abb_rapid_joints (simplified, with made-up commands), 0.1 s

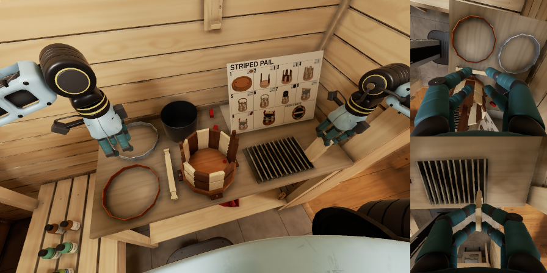R joints 102 106 -106 114 -95 86 -80, 332 -490 998, 0 0 -100, -3 -100 0, 5, tips 18 -10 130, 19 11 131, -19 11 130, -19 -10 130. L joints 93 43 -87 112 94 -94 -102, 426 129 1071, 0 0 -100, 99 16 0, 22, tips 19 19 131, 19 -19 131, -19 -18 131, -19 19 131. Torso joints 771. Base. Head -15 54. Camera 123 -21 1461, 56 -15 -81, -26 -96 0
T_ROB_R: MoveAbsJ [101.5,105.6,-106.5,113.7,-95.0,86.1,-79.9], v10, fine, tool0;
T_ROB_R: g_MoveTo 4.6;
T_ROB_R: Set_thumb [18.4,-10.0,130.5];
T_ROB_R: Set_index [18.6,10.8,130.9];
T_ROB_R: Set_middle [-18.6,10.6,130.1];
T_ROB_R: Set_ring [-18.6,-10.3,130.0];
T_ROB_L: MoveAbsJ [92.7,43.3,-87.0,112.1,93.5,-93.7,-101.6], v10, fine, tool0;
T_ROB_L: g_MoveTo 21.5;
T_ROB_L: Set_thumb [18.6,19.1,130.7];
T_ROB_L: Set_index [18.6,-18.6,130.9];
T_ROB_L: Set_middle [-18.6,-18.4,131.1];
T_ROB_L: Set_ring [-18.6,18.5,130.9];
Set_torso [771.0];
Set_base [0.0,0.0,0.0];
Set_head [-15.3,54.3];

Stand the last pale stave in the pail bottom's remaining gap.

T_ROB_R: MoveAbsJ [103.5,102.6,-100.4,122.2,-91.3,94.1,-63.4], v400, fine, tool0;
T_ROB_R: g_MoveTo 0.0;
T_ROB_R: Set_thumb [18.4,4.0,123.9];
T_ROB_R: Set_index [18.6,-12.5,118.5];
T_ROB_R: Set_middle [-18.6,-9.7,119.6];
T_ROB_R: Set_ring [-18.6,8.7,119.7];
T_ROB_L: MoveAbsJ [92.7,43.4,-87.0,112.1,93.5,-93.7,-101.7], v10, fine, tool0;
T_ROB_L: Set_thumb [18.6,18.7,130.7];
T_ROB_L: Set_index [18.6,-18.7,130.8];
T_ROB_L: Set_middle [-18.6,-18.0,131.2];
T_ROB_L: Set_ring [-18.6,18.1,131.1];
Set_base [-0.1,-0.2,0.0];
